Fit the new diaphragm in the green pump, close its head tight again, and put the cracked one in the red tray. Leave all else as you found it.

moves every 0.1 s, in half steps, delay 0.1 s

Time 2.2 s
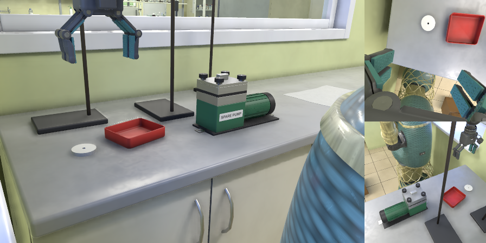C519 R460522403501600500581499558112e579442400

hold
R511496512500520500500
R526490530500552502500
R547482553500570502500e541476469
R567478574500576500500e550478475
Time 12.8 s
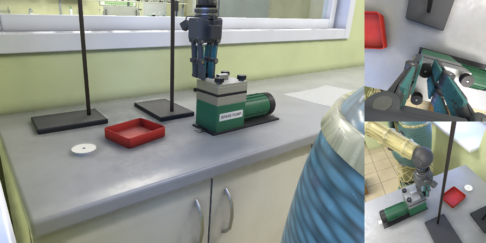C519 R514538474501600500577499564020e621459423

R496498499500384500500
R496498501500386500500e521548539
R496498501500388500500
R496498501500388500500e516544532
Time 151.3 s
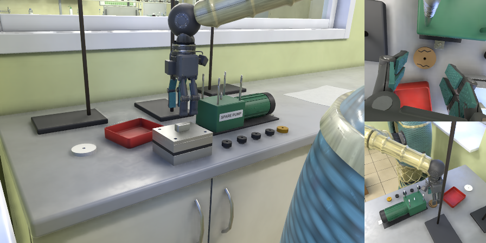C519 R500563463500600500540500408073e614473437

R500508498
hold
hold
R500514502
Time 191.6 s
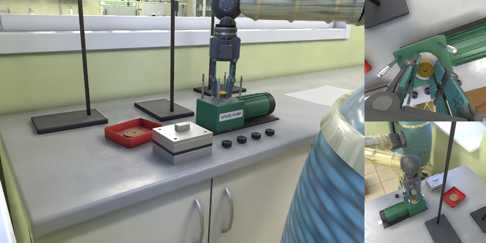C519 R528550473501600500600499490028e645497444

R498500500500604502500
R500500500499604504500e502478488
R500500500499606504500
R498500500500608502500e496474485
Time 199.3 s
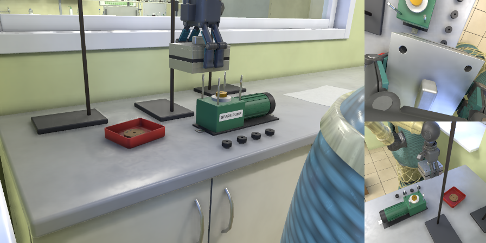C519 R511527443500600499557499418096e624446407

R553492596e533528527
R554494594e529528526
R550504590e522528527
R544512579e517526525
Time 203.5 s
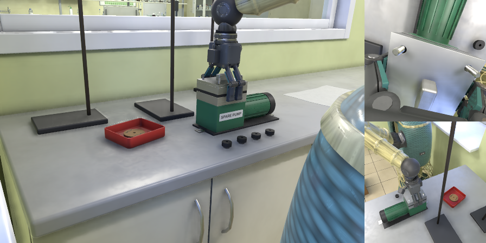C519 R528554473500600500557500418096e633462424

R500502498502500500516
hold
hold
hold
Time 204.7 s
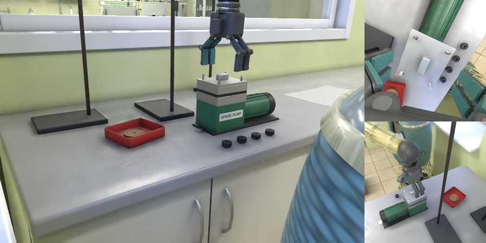C519 R528532470500600500572501430112e636459419

R503482393500422498460e543512496
R504494383500418500460e543516498
R501512389498418500460e537524507
R501540403498420500460e526532520
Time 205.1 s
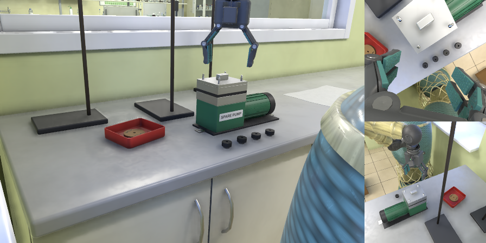C519 R529527448500600501598500482083e645461417

R500572429498420500466e517542535
R502598458498418500500e510554548
R500614482498428500500e501560553
R499616494500448500500e495554548
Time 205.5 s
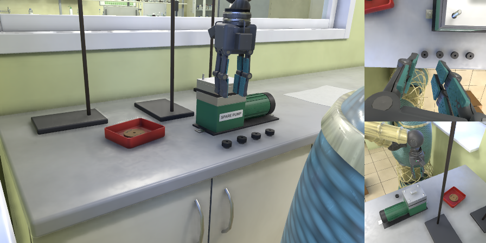C519 R529544435500600500591500540037e649470424

R499600496500470500500e491540537
R501578496500488500500e492526525
R500552498
hold
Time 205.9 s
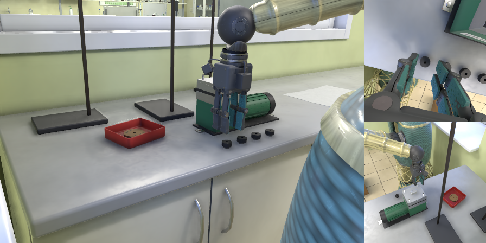C519 R530564435500600500582499557037e647478432

hold
hold
hold
R500500500
R500502502
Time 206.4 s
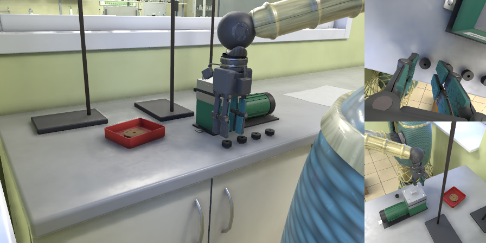C519 R530566435500600500582500557037e647479433

hold
hold
hold
R498520498
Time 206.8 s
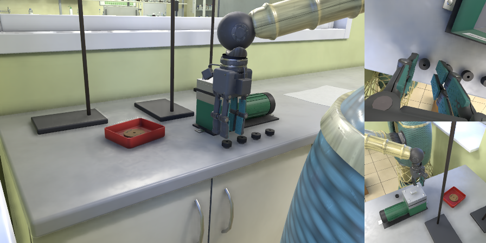C519 R530566435500600500582500557037e647479433

R499538496
R500538498
R502524498500500500463
R500512498
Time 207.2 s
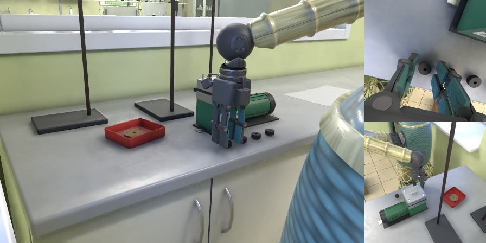C519 R530573435500600500582499557037e645480434

hold
hold
hold
hold
R500474500e510502497
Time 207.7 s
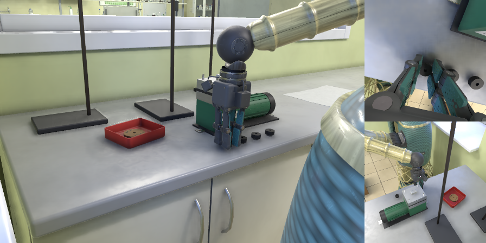C519 R530574435500600500582500557021e645480434

R500444500500494500500
R500420500500470500500
R498410500500444500500e517500492
R498412500500420498500e516510500
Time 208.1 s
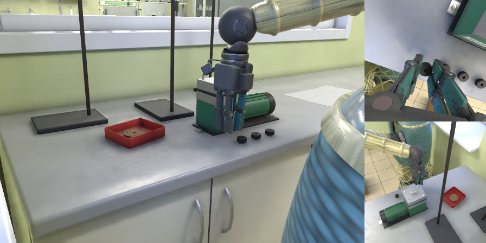C519 R530560435500600500572500569021e648479432

R500418502500404498500e511514506
R499418504502398498500e505514507
R497418508502398498500e501512508
R494422515500398498500e492510511
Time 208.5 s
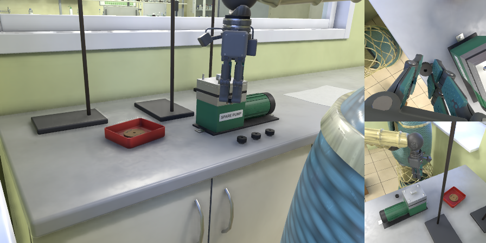C519 R530542435500600500510500600021e651482433

R489430525500400498500e486510514
R482448542502402500500e479514519
R476474557502406500500e472522526
R473492567502408498500e467528532
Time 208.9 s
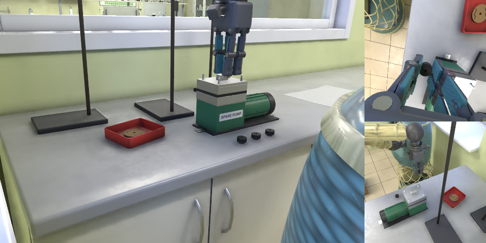C519 R527529442500600500440500580021e648485436

R472500571502406498500e465528532
R472502571502406498500e466528530
R472502569502408500500e466526526
R475502567502410500500e466524524
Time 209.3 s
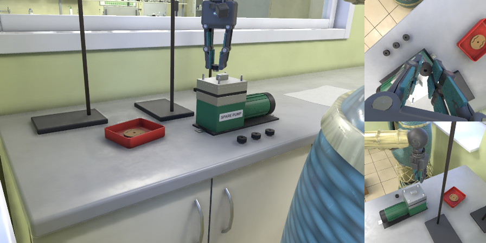C519 R521528457500600499402500522021e640490443

R475502565502410500500e466524524
R476504559502408500500e467526522
R479510548502416498500e471524518
R488520531502438498500e484522514
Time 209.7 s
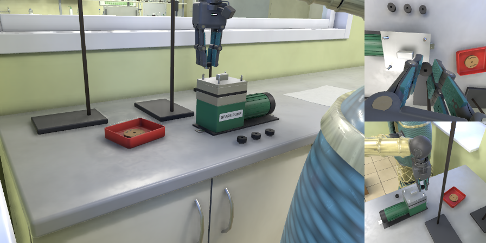C519 R516529471500600499410500456021e633496448

R494522515502464500500
R497512506502484502500
hold
hold
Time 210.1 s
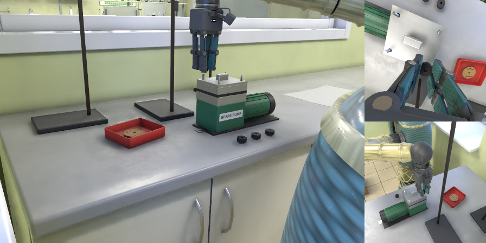C519 R514533474500600500423500436021e631499450

hold
hold
R500508500
R500516500
R500522498
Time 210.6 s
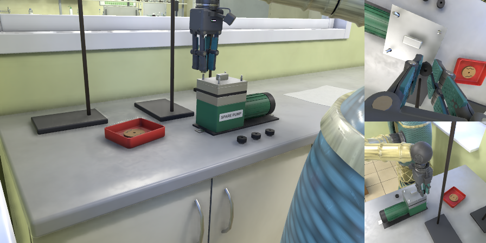C519 R514533474500600500423500436021e631500450

R500526500500506498500
R500518500500542498500
R500506500500582500500e501488494
R500506500500602502500
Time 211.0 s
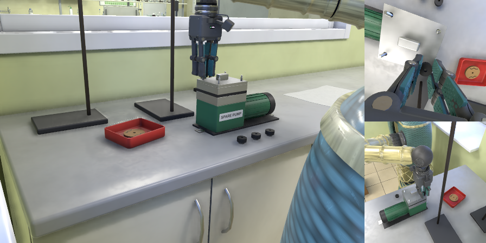C519 R514537474500600500416500446021e631499450

R500506500498604502500
R500506500500604502500e501480490
R500506500500604500500
R500506500498606500500e499478490
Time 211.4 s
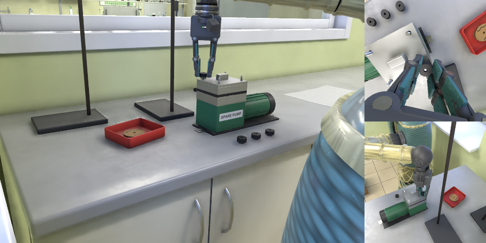C519 R514537474500600500402500520021e632495448

R498506500500606502500
R498506500500606502500e500476488
R498506500498606500500
R498506500498608500500e496472483
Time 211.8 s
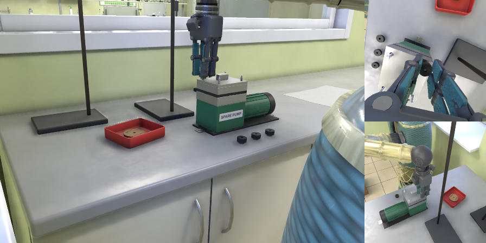C519 R514537474500600500444500583021e632490445

R498506500500608500500
R498506500500608500500e496472483
R498506502500610502500
R498506502498610502500e493468481
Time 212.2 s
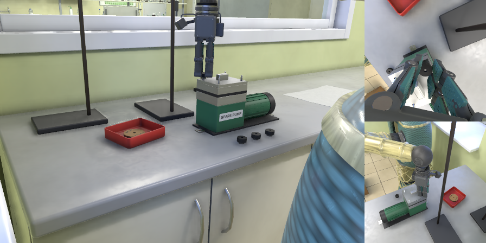C519 R514537474500600500521500598021e631483441

R498506502498610500500
R498506502498610500500e489466476
R498506502500610500500
R498506502500610502500e487464474
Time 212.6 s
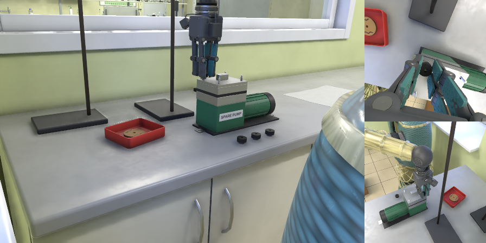C519 R514537474500600500586500552021e629475436

R498506502500612502500
R498506502500612500500e482460469
R498506502500614500500
R498508502500614500500e477454462
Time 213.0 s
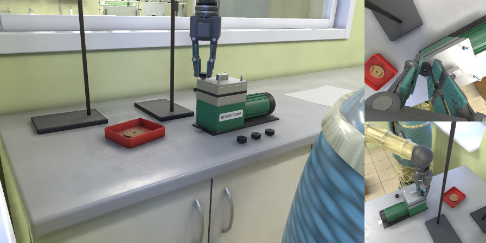C519 R514537474500600500596500473021e626467429

R498508500500614500500e473454460
R500508500498616500500e468452455
R500508500498620500500e460450450
R500508500500590500500e469462461
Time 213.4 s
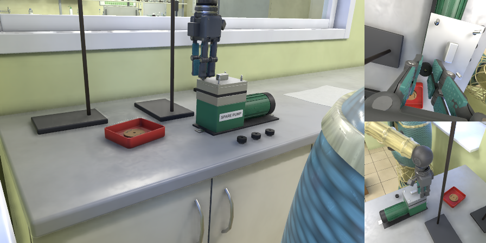C519 R514537474500600500542500409021e620456421

R500508500500542500500
hold
hold
R498506500500500500511
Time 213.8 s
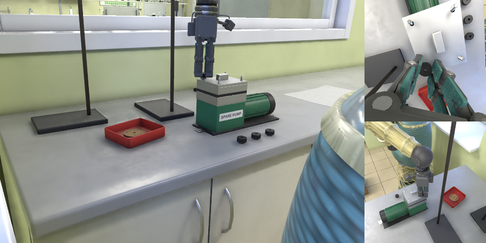C519 R514537474500600500503500400021e616451415

R498502500500494500500
R498488500500468500500
R500472500500438500500e523520521
R500478498500412500500e531536537
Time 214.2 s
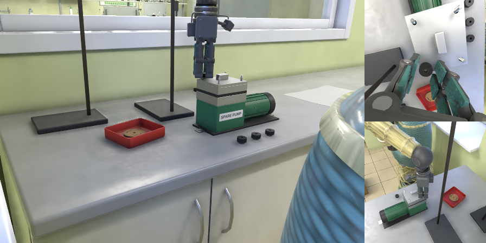C519 R514536474500600500513500401032e617452416

R500492500500394500500e534546545
R500500502502386500500e530550547
R498500500502384500500e526550544
R498500498500386498500
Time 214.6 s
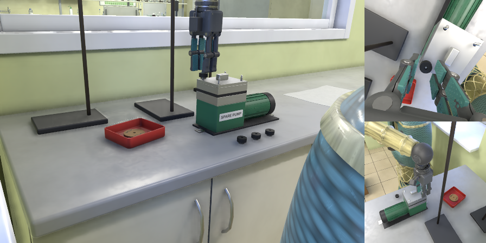C519 R514533474500600500577500436032e624461425

R500500500500388498500e517544537
R500500500500388500500
R500500500500390500500e516544532
R500500498502390500500
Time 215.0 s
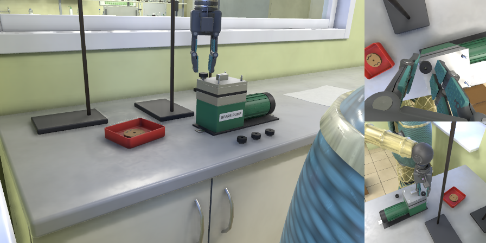C519 R514533474500600500599500516032e628471433

R498500498500390500500e510540528
R500498498500390498500
R500500500502394498500e505536523
R498500500502396500500
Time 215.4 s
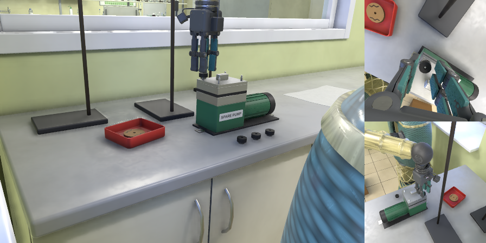C519 R514533474500600500555500584032e630479438

R500500500500394500500e503534521
R500498500500394498500
R500500498500394498500e501532518
R498500498500394500500
